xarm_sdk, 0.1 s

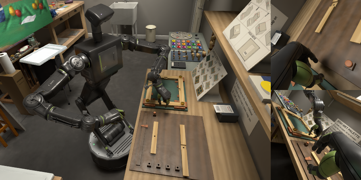R 384 -222 151, 8 50 -86, 14 85 51, 36, tips 15 22 124, 24 72 125, 6 72 125, -10 40 66, -22 39 59. L 481 121 75, 0 1 -100, -100 3 0, 18, tips 15 -23 125, 15 -70 125, 6 -43 74, -10 -41 66, -22 -39 60. Base. Camera 933 -697 926, -52 60 -61, 77 64 -3
right.set_servo_cartesian([383.6, -222.2, 151.5, 149.5, -0.3, 171.0])
right.set_gripper_position(316)
right.move_thumb(15.1, 21.6, 124.0)
right.move_index(23.7, 72.5, 125.1)
right.move_middle(6.0, 72.2, 125.2)
right.move_ring(-10.0, 40.2, 65.7)
right.move_little(-21.7, 38.9, 59.3)
left.set_servo_cartesian([481.0, 121.3, 74.7, 179.8, 0.6, -91.7])
left.set_gripper_position(160)
left.move_thumb(14.6, -23.4, 124.7)
left.move_index(15.4, -69.9, 125.2)
left.move_middle(6.4, -43.1, 73.6)
left.move_ring(-9.9, -40.7, 65.7)
left.move_little(-21.6, -38.9, 59.8)
base.move(0.0, 0.0, 0.0)

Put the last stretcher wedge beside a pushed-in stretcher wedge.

right.set_servo_cartesian([383.6, -222.1, 151.4, 149.5, -0.2, 171.0])
right.set_gripper_position(315)
right.move_thumb(15.0, 21.7, 124.0)
right.move_index(23.7, 72.7, 125.1)
right.move_middle(6.0, 72.9, 125.2)
right.move_ring(-10.0, 40.3, 65.8)
right.move_little(-21.4, 38.9, 59.4)
left.set_servo_cartesian([481.0, 74.0, 74.7, 179.9, 0.0, -107.2])
left.set_gripper_position(164)
left.move_thumb(14.8, -23.6, 124.7)
left.move_index(15.2, -70.3, 125.1)
left.move_middle(6.3, -43.2, 73.5)
left.move_ring(-9.9, -40.8, 65.4)
left.move_little(-21.3, -38.9, 59.9)
